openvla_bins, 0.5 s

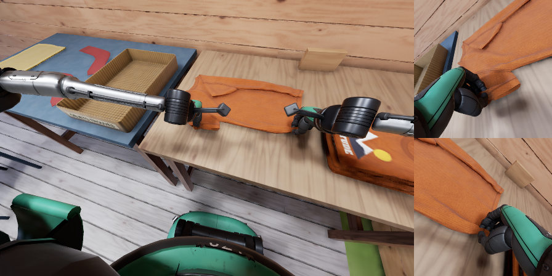R 308 -23 482, 4 53 85, 31 -81 49, 0, tips 17 46 118, 20 60 123, 4 63 123, -12 65 122, -28 66 109. L -34 -52 517, 5 52 85, -5 85 -52, 0, tips 17 -47 117, 20 -60 123, 4 -64 123, -13 -67 122, -28 -69 110. Base. Head 11 46. Camera 1218, -4 -54 -84

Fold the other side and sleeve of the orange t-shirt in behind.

129 126 129 128 128 128 1 128 131 128 128 124 128 128 124 128 128 124 128 128 125 128 128 126 129 128 128 128 0 128 125 128 128 132 127 128 132 128 128 132 128 128 132 128 128 128 128 128 128
